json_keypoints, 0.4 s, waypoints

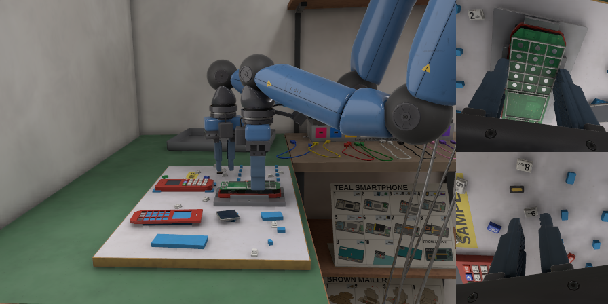R 507 -196 49, 0 0 -100, -97 -24 0, 20. L 417 -35 60, 0 0 -100, -4 100 0, 50. Base. Camera 385 833 322, 11 -97 -22, -99 -10 -3
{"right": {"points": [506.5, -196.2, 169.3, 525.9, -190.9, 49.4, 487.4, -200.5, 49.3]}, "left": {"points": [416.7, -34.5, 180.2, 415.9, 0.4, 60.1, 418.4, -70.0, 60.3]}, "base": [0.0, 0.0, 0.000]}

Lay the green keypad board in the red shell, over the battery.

{"right": {"points": [506.6, -196.1, 169.3, 526.0, -190.7, 49.4, 487.4, -200.4, 49.3]}, "left": {"points": [416.3, -33.8, 174.4, 415.9, -2.5, 54.3, 417.5, -66.2, 54.5]}, "base": [0.1, 0.0, 0.000]}
